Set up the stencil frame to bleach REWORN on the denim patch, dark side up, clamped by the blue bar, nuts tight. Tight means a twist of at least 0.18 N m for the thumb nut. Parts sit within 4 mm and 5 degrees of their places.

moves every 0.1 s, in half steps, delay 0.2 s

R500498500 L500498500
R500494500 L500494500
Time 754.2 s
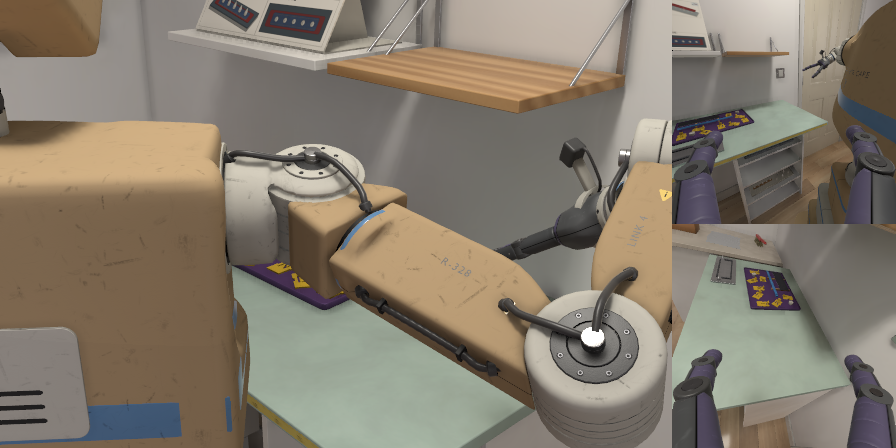C521 R558586458472550582587478543126t500426646i500574647e543573364 L361585465598506518518498402126t500575646i500426647e292601400

R500486500e498482496 L500486500e500488500
R498474500e494464492 L498474500e502474500
R498462498e494452492 L498462498e502462500
R500450498e496446494 L500452498e500458500
R500442500e500444496 L500444500e498458504
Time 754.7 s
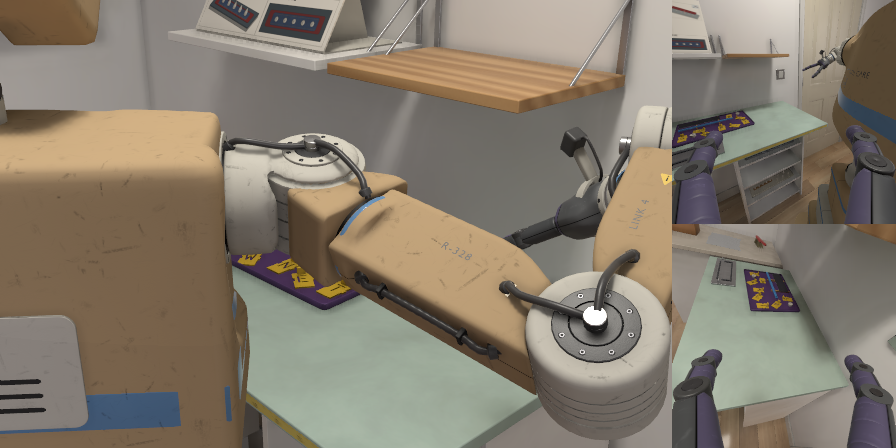C521 R558581458472550582587478543126t500426646i500574647e542566363 L361579465598506518518498402126t500575646i500426647e292597400

R500450500e500450496 L500450500e500458504
R500454500e498452496 L500454500e500458502
R500458500e498456496 L500458500e500460500
R500456500e498456498 L498456500e500460500
R498460500e498458498 L498460500e502460500
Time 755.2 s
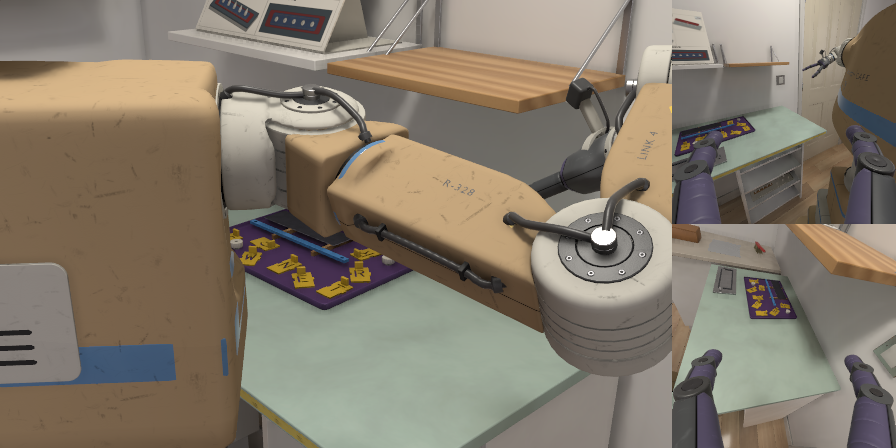C521 R558568458472550582587478543126t500426646i500574647e542553362 L362567465598507518518498402126t500575646i500426647e292585400

R498456500e498454498 L500456500e502458500
R500452500e498452498 L500452500e500456500
R500454500e498452498 L500454500e500458500
R500456500e498454498 L500458500e500458500
R498458498e498456498 L500458500e500460498
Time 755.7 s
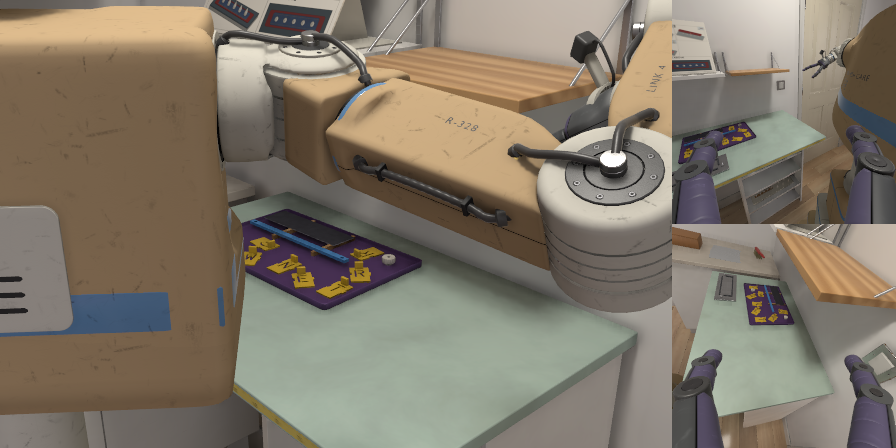C521 R558557458472550582587478543126t500426646i500574647e541540362 L361555465598507518518498402126t500575646i500426647e292574401

R498458498e498456498 L498458500e500460500
R500458500e498456498 L498460498e500460500
R500458500e498456498 L500458500e502460500
R500464500e498460498 L500462500e502458498
R500474500e498470498 L500474500e502464496
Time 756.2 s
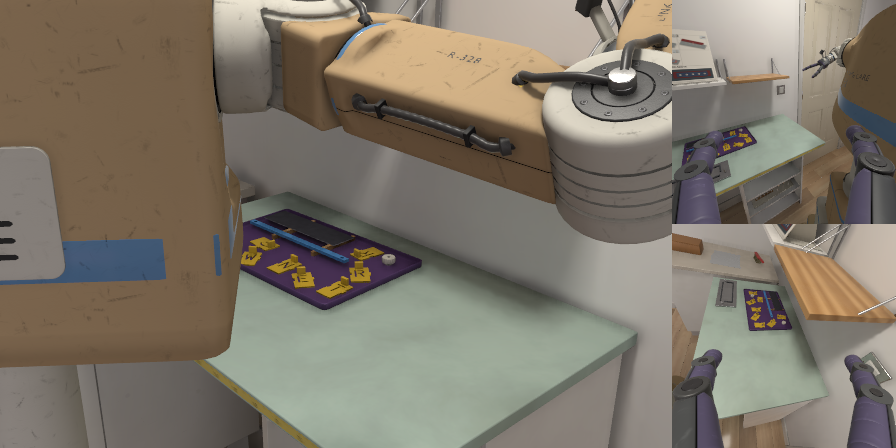C521 R558547458472550582587478543126t500426646i500574647e541531361 L361546465598506518518498402126t500575646i500426647e292566401

R500486500 Le502480496
L498496500
L498496500
R498496500
hold
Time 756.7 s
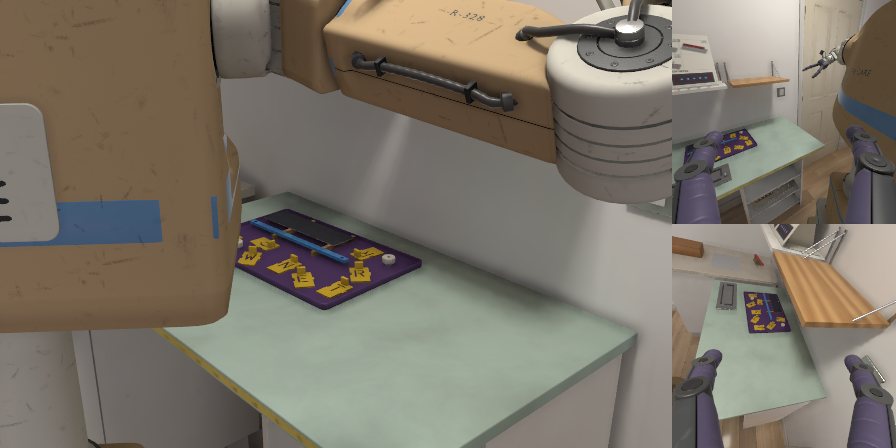C521 R558543458472550582587478543126t500426646i500574647e541525361 L361542465598506518518498402126t500575646i500426647e292559400

Rt500503500i500497500
R492512502494500498500t500512500i500488500e506506504
R482530507486498497500e510506510
R470558513476496495500t500510499i500490499
R459582517466494493500t500507500i500490500 L500498500
R451598522462492489500t500506500i500489500
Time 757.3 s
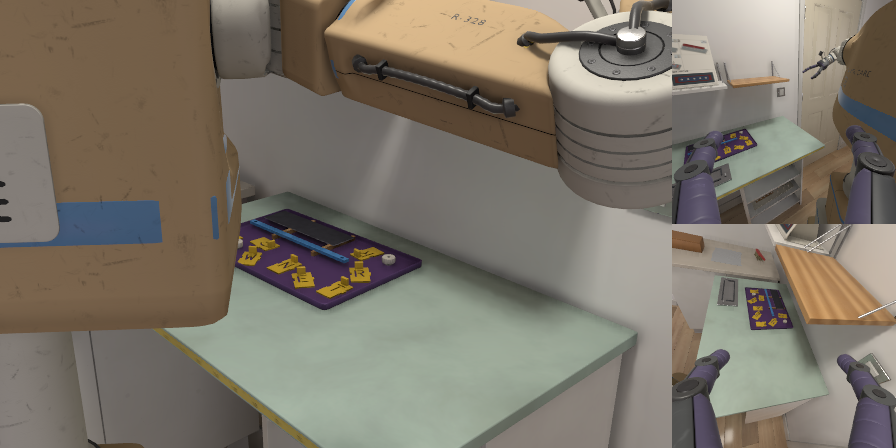C521 R555548459472555578587480546109t500437646i500562647e543525363 L361542465598506518518498402126t500575646i500426647e292559400

R451604526462492487500t500505500i500488500
R451606528463490485500t500506500i500489500
R451606532465488485500t500507500i500496500e557492582
R453606538469486481500t500508500i500495500e558496600
R452606544473484479500t500508500i500496500e558494622
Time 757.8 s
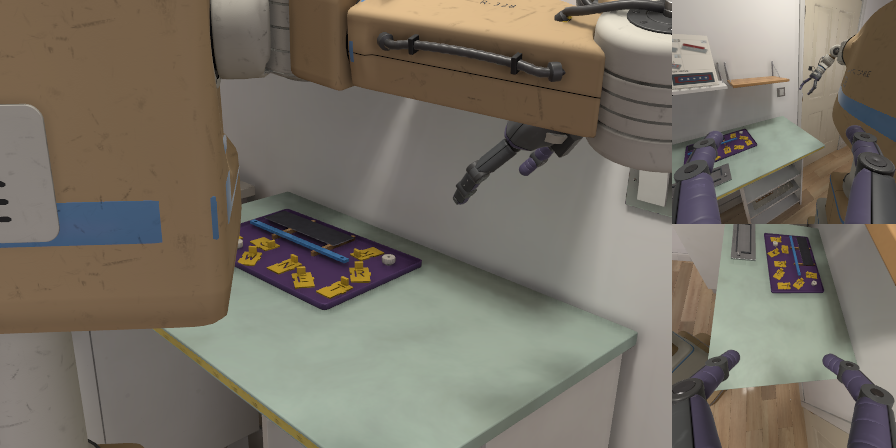C521 R544573464474578556582487556086t500446646i500548647e551523372 L361542465598506518518498402126t500575646i500426647e292559400

R454602552479482475500t500498500i500497500e549490638
R458600560485478473500t500505500i500485499e536488655
R463594569495474468500t500502500i500499500e518490661
R467588577503472464500t500504500
R473576589513470460500t500502500
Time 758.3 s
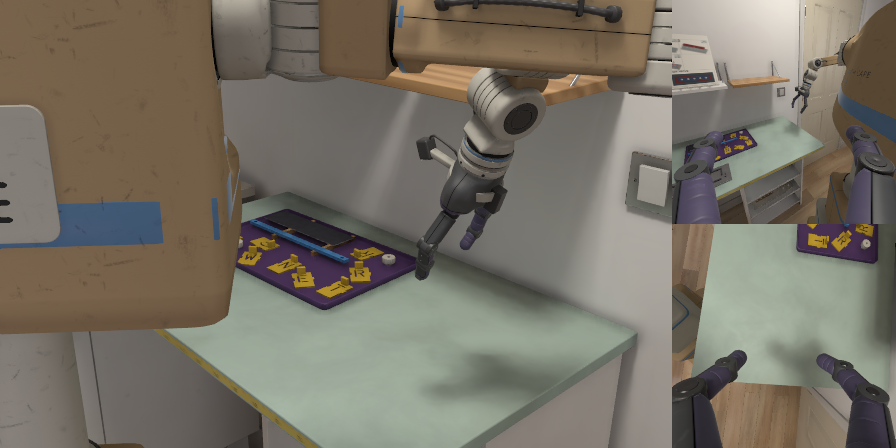C521 R532602476484593533569487572072t500452646i500541647e565521406 L361541465598507518518498402126t500575646i500426647e292559400

R478562599524468455500
R488544606534472451500
R496528604540478451500
R505514588538484459500
R508504566531490467500
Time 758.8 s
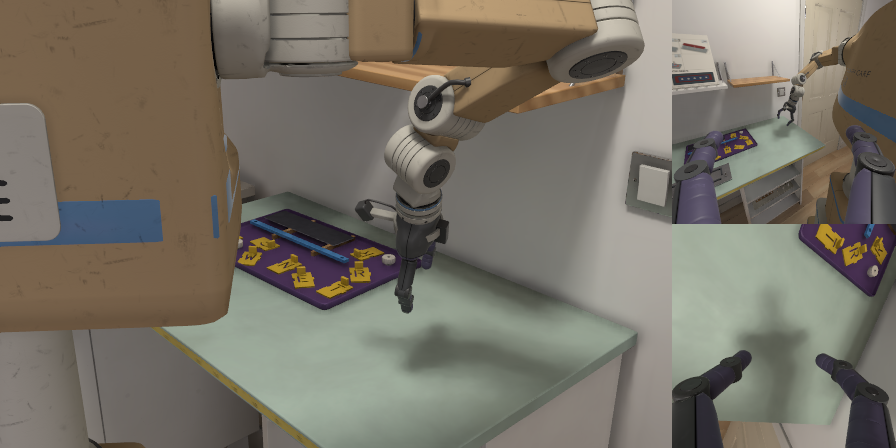C521 R527622504512587547533452581068t500457646i500542647e556527449 L361542465598507518518498402126t500575646i500426647e292559400

R507496538521496481500
hold
hold
hold
hold
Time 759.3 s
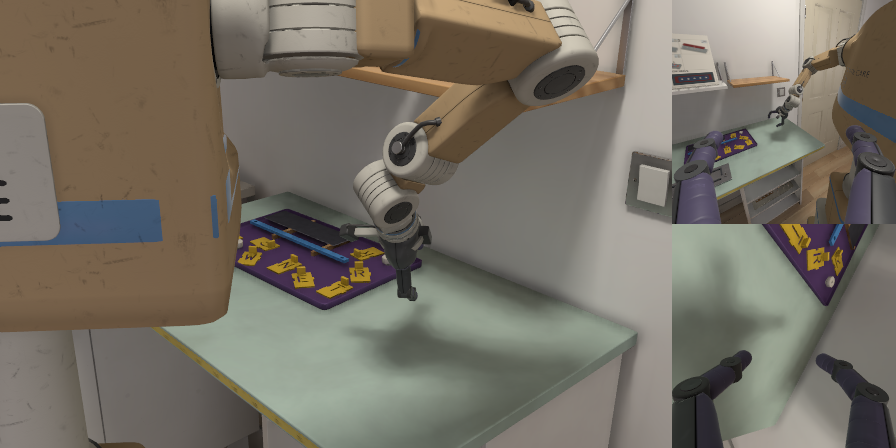C521 R528623517524574563517433572068t500457646i500542647e553531454 L361542465598506518518498402126t500575646i500426647e293559400

hold
hold
R502496498
hold
hold
hold
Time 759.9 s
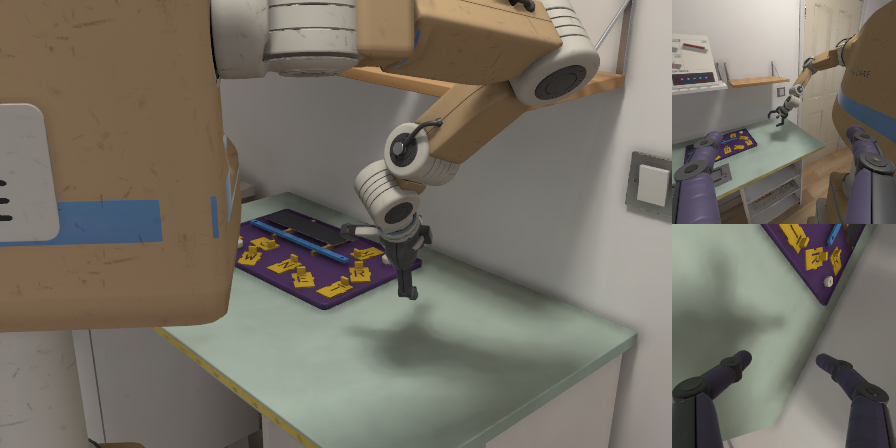C521 R528623517524573564517432572068t500457646i500542647e553531453 L361542465598506518518498402126t500575646i500426647e292559400

Re507512486
Re509528472
R500498496e511530466
Re509528468
R500496498e507530468
Re505530468
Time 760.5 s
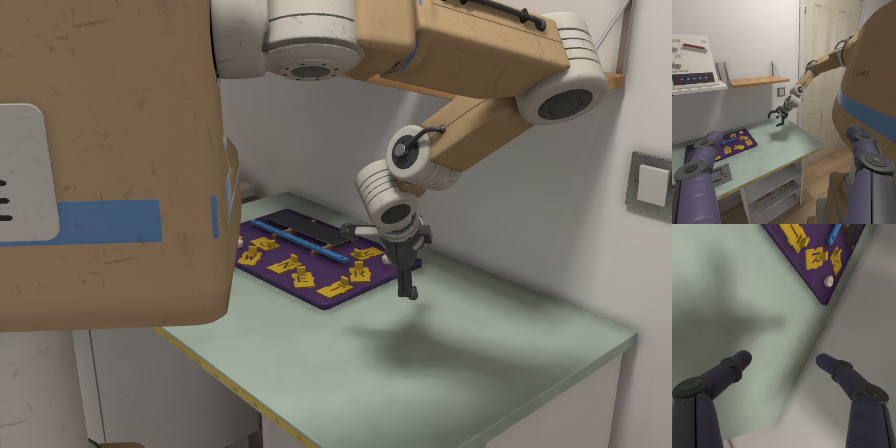C521 R528623517524573563517432572068t500457646i500542647e555537447 L361542465598506518518498402126t500575646i500426647e292559400

Re503530470
Re501530470
Re499532470
Re497532470
Re495536468
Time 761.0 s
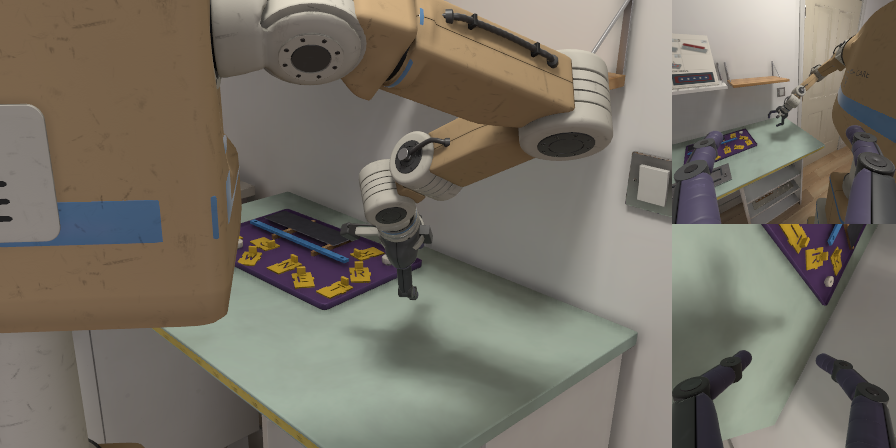C521 R528623517524573563517432572068t500457646i500542647e555545439 L361542465598506518518498402126t500575646i500426647e292559400

Re491538466
Re487540466
Re483544463
Re479550461
Re472554459
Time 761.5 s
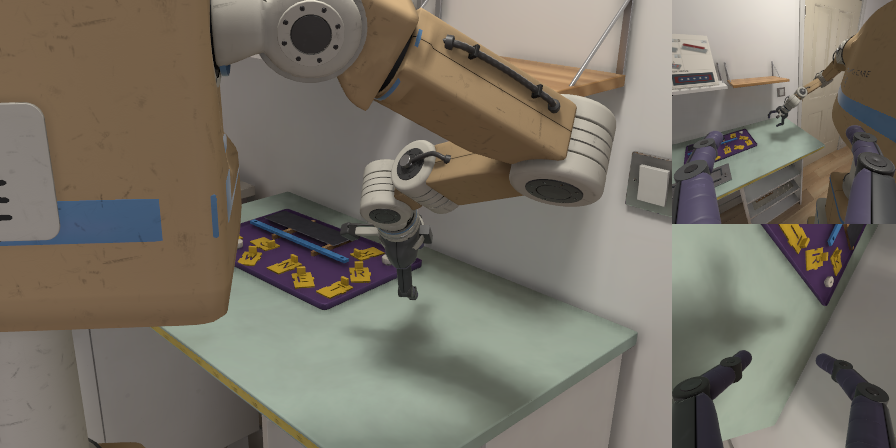C521 R528623517524573563517433572068t500457646i500542647e554553432 L361542465598506518518498402126t500575646i500426647e292559400

Re466554459
Re458556458
Re449558460
Re439560464
Re439552470
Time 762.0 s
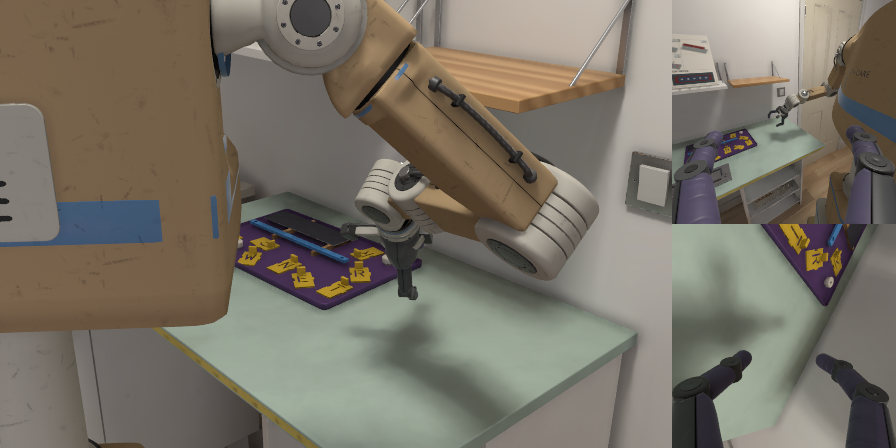C521 R528623517524574563517432572068t500457646i500542647e546567421 L361542465598506518518498402126t500575646i500426647e292559400

R502496498
Re488510496
hold
hold
hold
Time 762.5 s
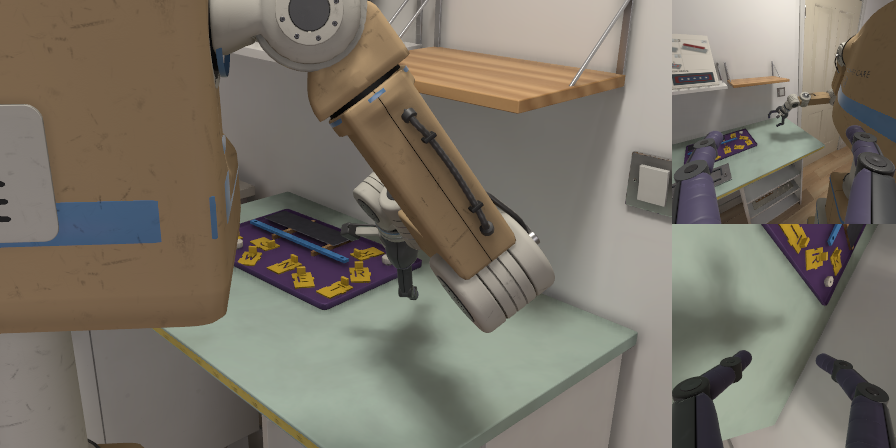C521 R528623517524573564517432572068t500457646i500542647e534577414 L361542465598506518518498402126t500575646i500426647e292559400

B501499502
R500498498 B504498511
B509495523
B515493536
B520491547
B524489557
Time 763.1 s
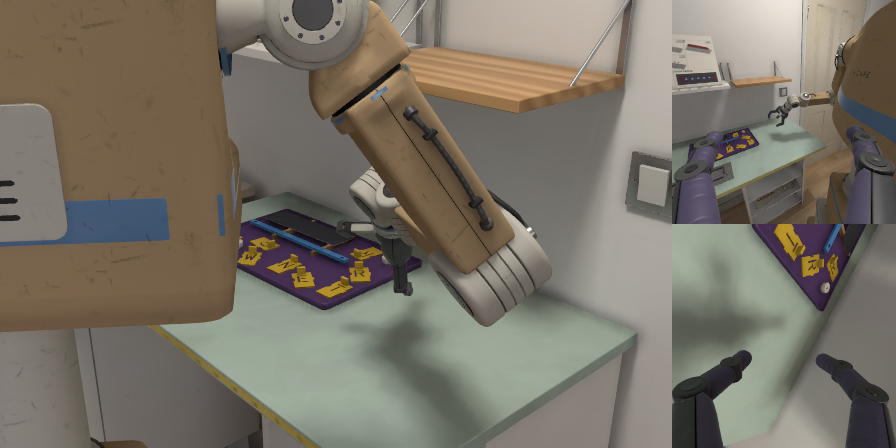C521 R524623524521573565513432572068t500457646i500542647e535577425 L360542464597506522522498403126t500575646i500426647e295559396

B528486568
B530486573
B531485577
B532485577
B533485578
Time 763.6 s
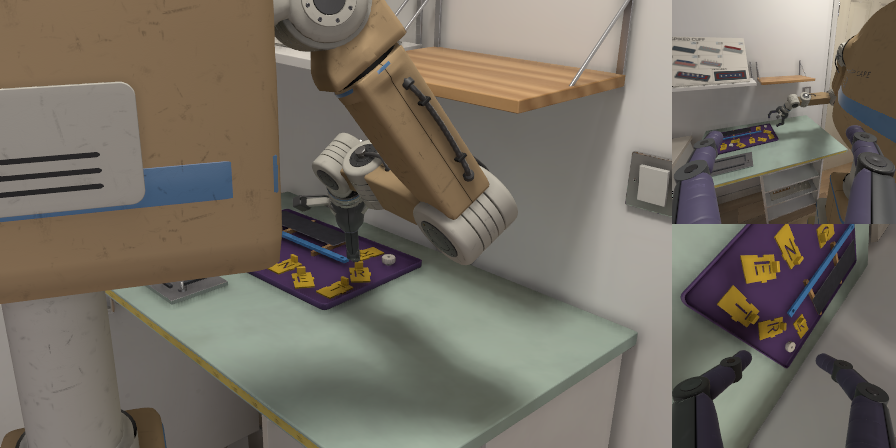C521 R499623559506573568497432573068t500457646i500542647e532577467 L353542464589507544545498410126t500575646i500426647e306559380

B532486576
B528487569
B526488563
B521490551
B517492541
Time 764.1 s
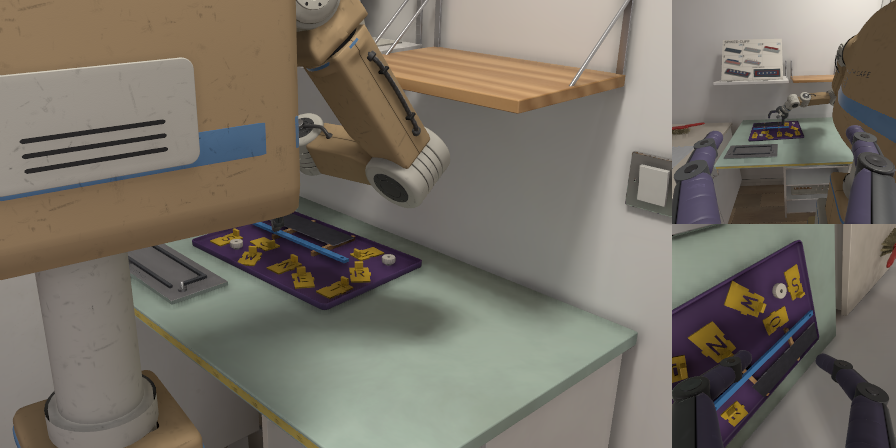C521 R464623589489573567478432570068t500457646i500542647e521577504 L346542460576507565565498424126t500575646i500426647e319559369

B511494528
B506497515
hold
hold
hold
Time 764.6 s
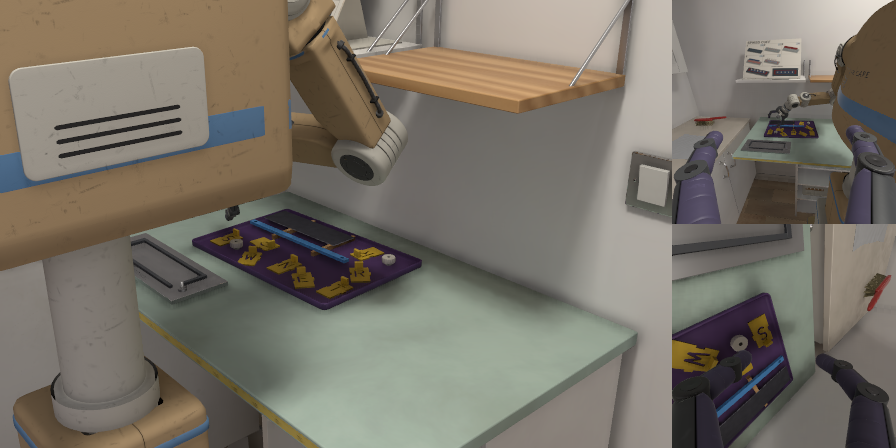C521 R443623601480573565469432567068t500457646i500542647e511577524 L343542458566507574575498434126t500575646i500426647e329559364

hold
R502500502498502500500
R510502506494512504500
R520506511486524507500
R531510517477538515500
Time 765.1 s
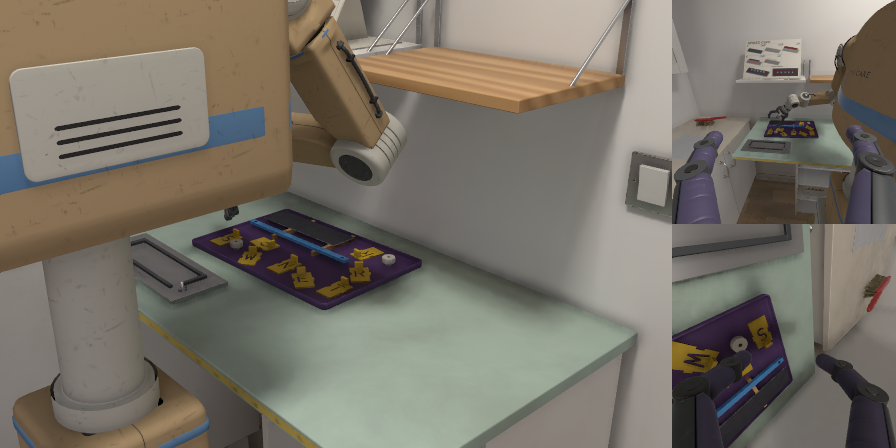C521 R443623601481574565470433568068t500457646i500542647e509578523 L342542457567506574575498433126t500575646i500426647e328559364

R541516524473550523500
R551520528469558529500
R557522532469560535500
R563522534473558539500
R573524537474556541500
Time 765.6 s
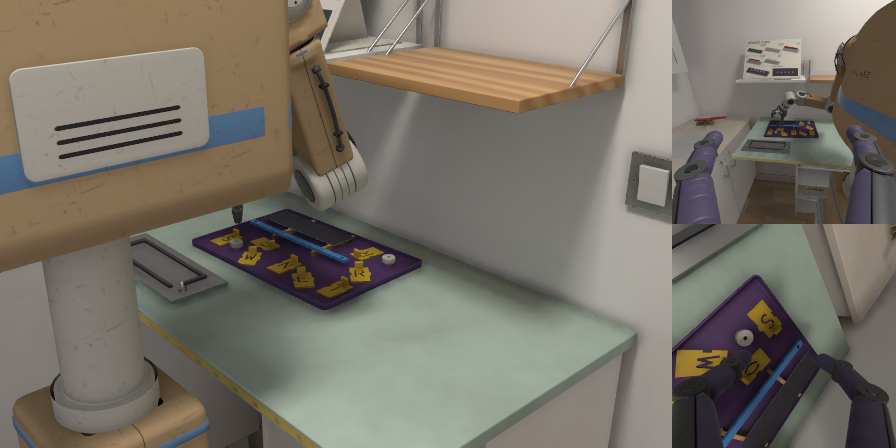C521 R452627606489583554508446584068t500457646i500542647e492586518 L343542457567506574575498433126t500575646i500426647e328559364

R585528539476552543500
R591532541478548543500
R587530541481536535500
R581526539483522527500
R561520528487510518500
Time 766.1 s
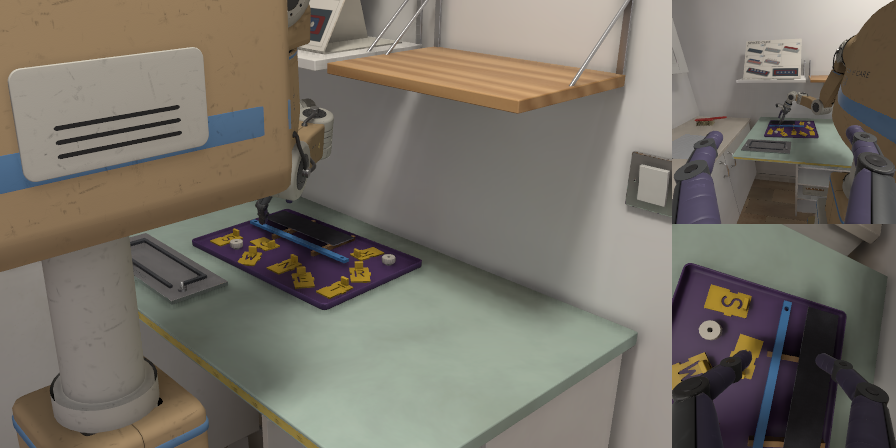C521 R472636617476588540566485574068t500457646i500542647e477582532 L342542457566506574575498433126t500575646i500426647e328559364

R543516518490506510500
R522508507496502504500
hold
hold
hold
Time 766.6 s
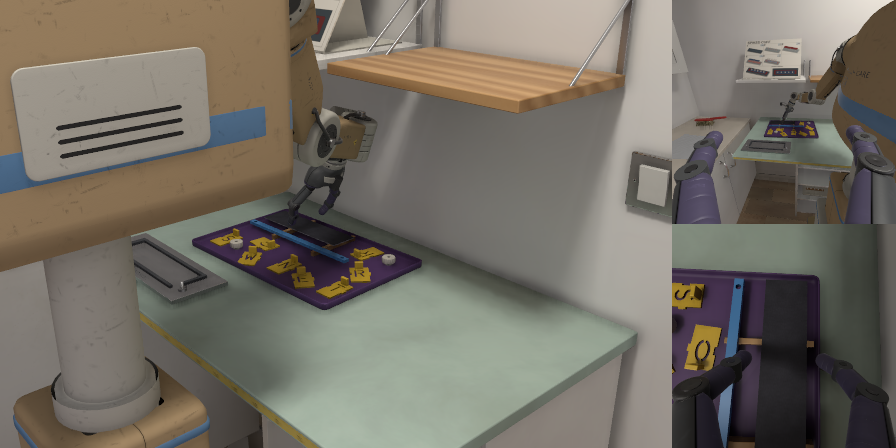C521 R484641622467588533572500570068t500457646i500542647e486576542 L343542458567506574575498433126t500575646i500426647e328559364

R502498498
hold
R500504498t500502500i500497500
R500514498500502500500
R500518498
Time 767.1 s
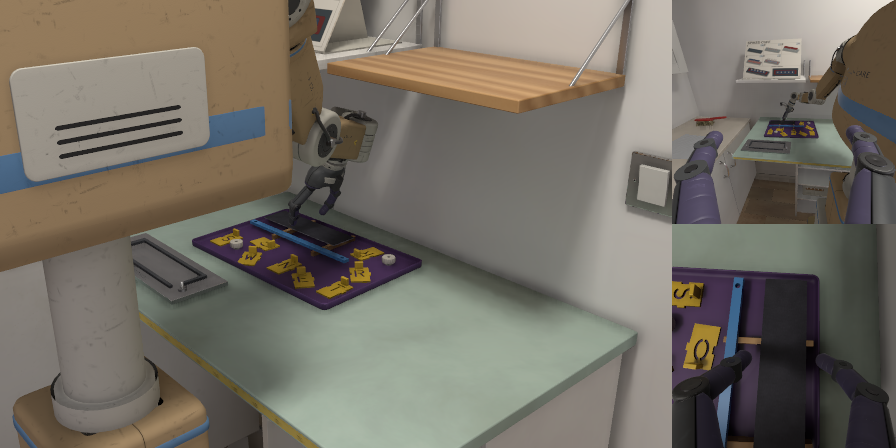C521 R483642622467588534572500570067t500458646i500542647e486576541 L343542457567506574575498433126t500575646i500426647e328559364

R502512498t500502500i500497500
R500508496500500500500t500502500i500497500
R496508494t500501500i500500499
R494508492i500501500
R494506492
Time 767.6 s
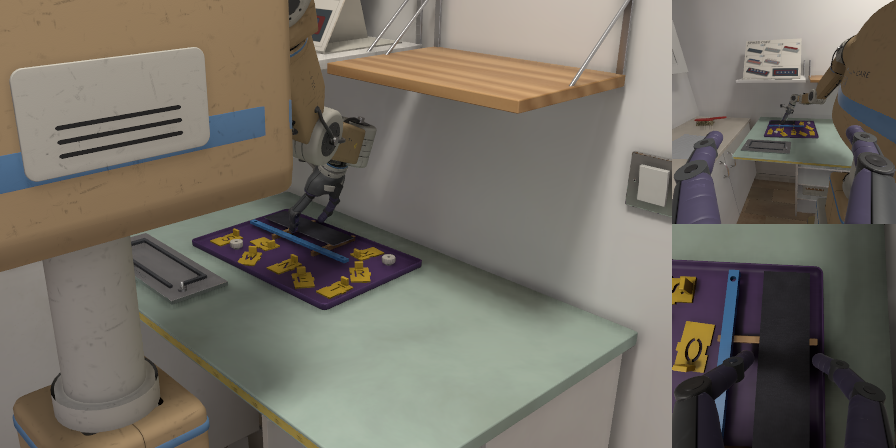C521 R483646622468588534572500569061t500460646i500538647e487576541 L343542457567506574575498433126t500575646i500426647e328559364

R496504494t500505500i500495500
R500502498i500495500
Rt500505500i500495500
Rt500501500i500498500
Rt500502500i500497500
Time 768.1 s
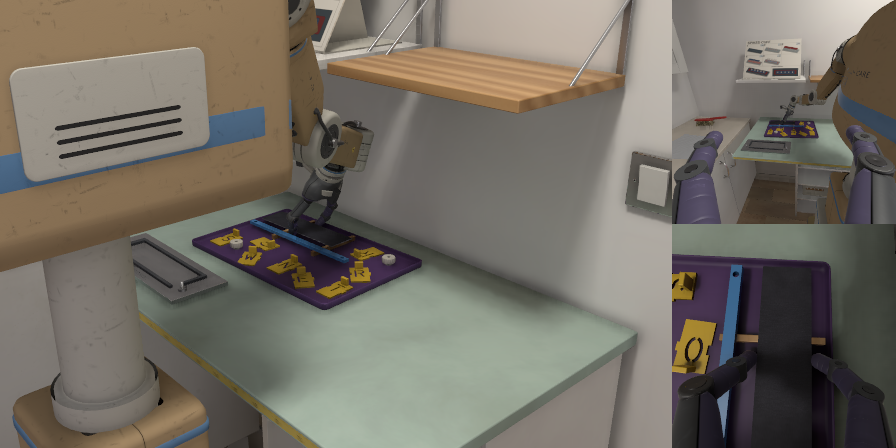C521 R482648621468588534572500569056t500464646i500536647e486576541 L343542457567506574575498433126t500575646i500426647e328559364

hold
Rt500502499
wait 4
R498498498
hold
hold
hold
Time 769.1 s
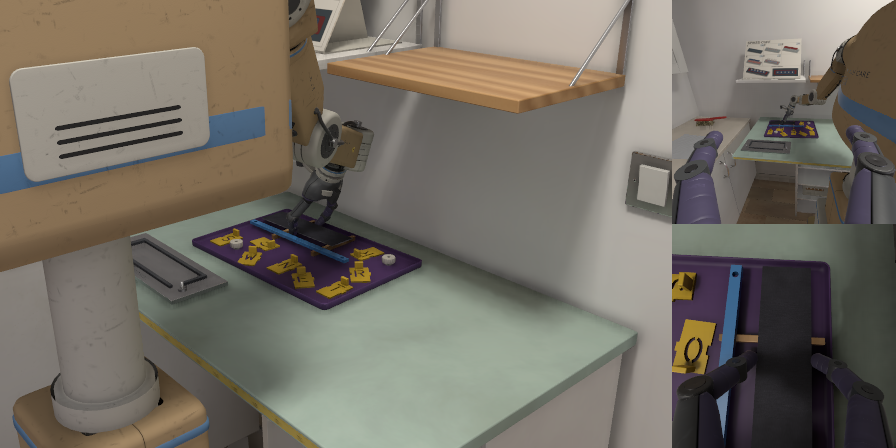C521 R482648621468588534572500569056t500464646i500536647e486576541 L343542457567506574575498433126t500575646i500426647e328559364

R500496498
R500492498
R500486498
R502480498
R502474498
R500468498
R494462496
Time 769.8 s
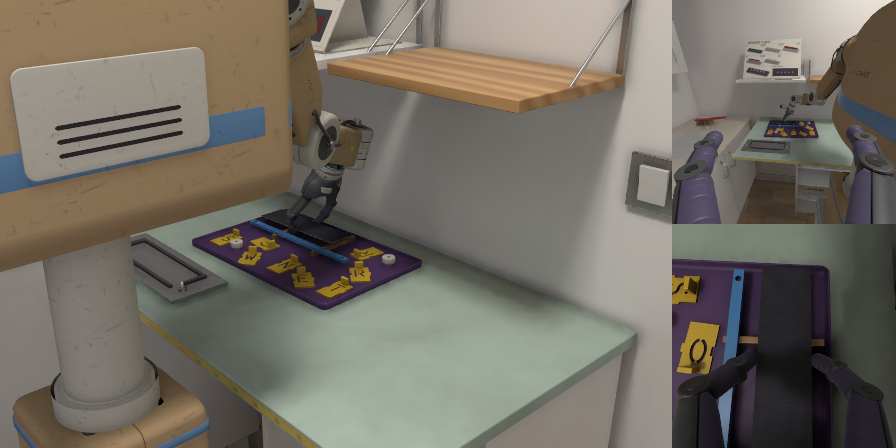C521 R482645621468588534572500569055t500464646i500536647e485577540 L343542457567506574575498433126t500575646i500426647e328559364

R486462491
R465468477
R443474464e447520470
R428480455500502500500e439522460
R422486451
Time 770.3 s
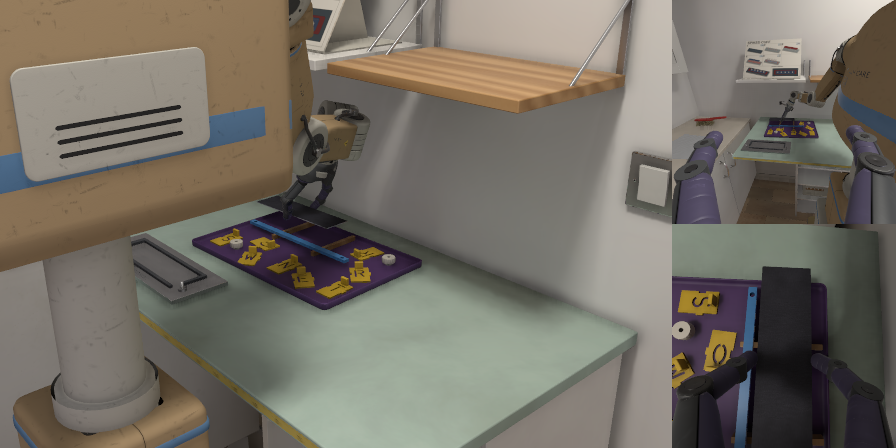C521 R477636618468588534572500569055t500464646i500536647e476580536 L343542458567507574575498433126t500575646i500426647e328559364

R418492451498502502500
R420494451
R420496451500502500500
R420498451
R420498451
